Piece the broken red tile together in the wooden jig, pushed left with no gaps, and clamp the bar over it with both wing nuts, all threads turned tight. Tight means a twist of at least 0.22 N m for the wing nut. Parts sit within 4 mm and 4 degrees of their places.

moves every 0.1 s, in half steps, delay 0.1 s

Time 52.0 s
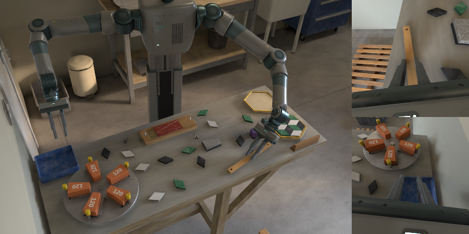C542 R371796539521577439406500466036e332719658 L604842551448574458438501578025e643760659

L414414545501506502500
L387430557501508502500
L367456565501508502500
L360474570501508502500
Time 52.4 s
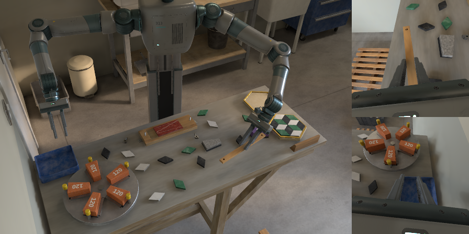C542 R371796540521576439406500466036e332719658 L591828557447574459440501580025e649752663

L356486572501508502500
L354494572501510502500
L354496572501510502500
L354498572501510502500e474528467
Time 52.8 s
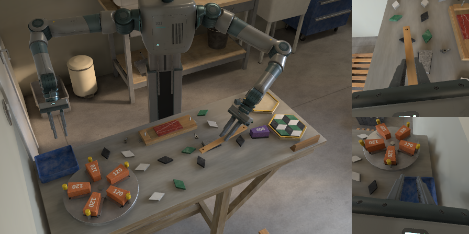C542 R371796539521577439406500466036e332719658 L566825569445574462443501582025e649751663

L357498574501510502500e468536463
L356498572499510503500
L358498571499508503500
L358498571501508502500
